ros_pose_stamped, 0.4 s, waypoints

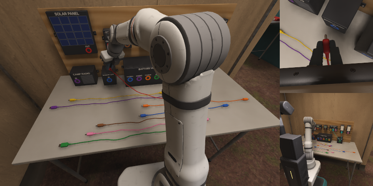R 608 227 187, 36 34 -87, 53 -84 -11, 13. Base. Head -8 44. Camera 5 138 550, 71 -10 -70, -14 -99 0
pose: {position: {x: 0.6083, y: 0.2274, z: 0.1871}, orientation: {x: -0.931, y: -0.256, z: -0.229, w: 0.121}}
gripper: {position: 0.0128}
base: {forward: 0.0000, left: 0.0000, turn_left: 0.000}
head: {pan: -0.141, tilt: 0.769}

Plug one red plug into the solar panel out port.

pose: {position: {x: 0.6683, y: 0.3368, z: 0.2314}, orientation: {x: -0.963, y: -0.015, z: -0.254, w: 0.087}}
gripper: {position: 0.0000}
base: {forward: -0.0001, left: 0.0000, turn_left: 0.000}
